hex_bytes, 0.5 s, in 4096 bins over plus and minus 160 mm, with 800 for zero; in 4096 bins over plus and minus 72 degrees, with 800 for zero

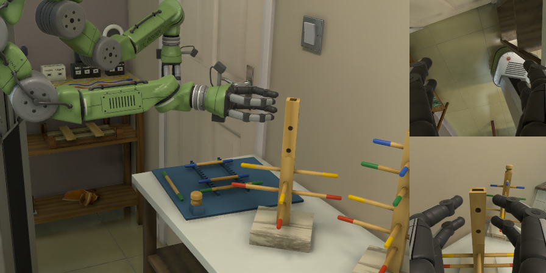R 160 385 1248, 97 1 -24, -24 -2 -97, 42, tips 19 -29 146, 18 29 147, -18 29 147, -18 -29 146. L -101 524 1869, 0 100 0, 14 0 -99, 126, tips 18 74 147, 18 -74 147, -18 -74 147, -18 74 147. Base. Camera 712, 1 35 94, 100 -3 0

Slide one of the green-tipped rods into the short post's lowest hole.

7E87255F874A6AF8BBC118008508018007A2800800794801800852801800800800800800800000800800800800800800800800800800800800800800800
